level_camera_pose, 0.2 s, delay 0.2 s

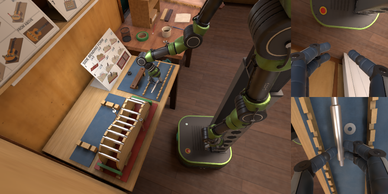R -20 998 794, 7 100 -3, -89 8 44, 9, tips 0 -12 144, 12 14 146, -12 14 145. L 337 1185 352, 0 100 0, 100 0 -9, 34, tips 0 26 146, 12 -25 147, -12 -25 147. Base. Camera 1846, -8 83 56, 99 10 0
R495749448507600497411508544009t500500500i500500500m500500500 L584796338500600500600500491034t500500500i500500500m500500500 B500500500

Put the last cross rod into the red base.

R488736434503600497429504571000t500523488i500479491m500480491
